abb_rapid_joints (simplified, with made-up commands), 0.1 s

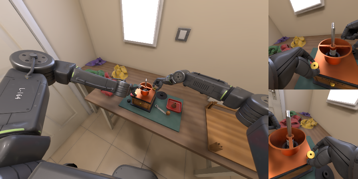R joints 84 33 -95 77 101 -40 17, 614 -50 128, -21 36 -91, 88 48 -1, 10, tips 13 23 104, 14 54 105, 6 36 57, -8 34 52, -17 33 47. L joints 106 36 -123 117 40 -57 134, 539 82 130, 16 -40 -90, -93 -38 0, 10, tips 14 -24 104, 13 -56 105, 6 -37 57, -8 -34 51, -17 -33 46. Torso joints 702. Base. Camera 134 15 575, 70 13 -70, 18 -98 0
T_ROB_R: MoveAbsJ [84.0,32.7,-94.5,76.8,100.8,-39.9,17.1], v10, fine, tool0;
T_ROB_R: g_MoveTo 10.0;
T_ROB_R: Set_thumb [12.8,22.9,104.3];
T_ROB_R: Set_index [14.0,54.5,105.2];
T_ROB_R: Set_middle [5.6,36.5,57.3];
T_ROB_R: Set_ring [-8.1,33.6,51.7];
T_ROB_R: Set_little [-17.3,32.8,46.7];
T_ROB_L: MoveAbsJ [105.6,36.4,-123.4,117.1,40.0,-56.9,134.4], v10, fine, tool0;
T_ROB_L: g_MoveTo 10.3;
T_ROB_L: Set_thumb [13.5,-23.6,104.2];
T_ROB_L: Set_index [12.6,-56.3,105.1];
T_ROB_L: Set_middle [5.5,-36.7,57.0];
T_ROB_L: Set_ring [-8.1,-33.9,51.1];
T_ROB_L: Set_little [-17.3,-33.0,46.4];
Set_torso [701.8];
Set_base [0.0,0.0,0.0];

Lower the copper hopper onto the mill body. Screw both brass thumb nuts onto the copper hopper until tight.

T_ROB_R: MoveAbsJ [88.1,35.3,-101.3,90.9,64.5,-38.3,73.4], v600, fine, tool0;
T_ROB_R: g_MoveTo 0.0;
T_ROB_R: Set_thumb [14.2,37.3,100.4];
T_ROB_R: Set_index [15.4,40.6,100.8];
T_ROB_R: Set_middle [5.7,36.5,54.8];
T_ROB_R: Set_ring [-8.2,33.7,50.9];
T_ROB_R: Set_little [-17.3,32.8,45.2];
T_ROB_L: MoveAbsJ [108.5,41.1,-127.8,112.1,47.2,-31.8,106.5], v200, fine, tool0;
T_ROB_L: g_MoveTo 0.0;
T_ROB_L: Set_thumb [13.0,-36.6,100.7];
T_ROB_L: Set_index [14.6,-41.8,101.1];
T_ROB_L: Set_middle [5.5,-36.7,55.4];
T_ROB_L: Set_ring [-8.2,-33.9,49.7];
T_ROB_L: Set_little [-17.3,-33.0,44.8];
Set_torso [701.0];
Set_base [0.1,-0.1,0.0];
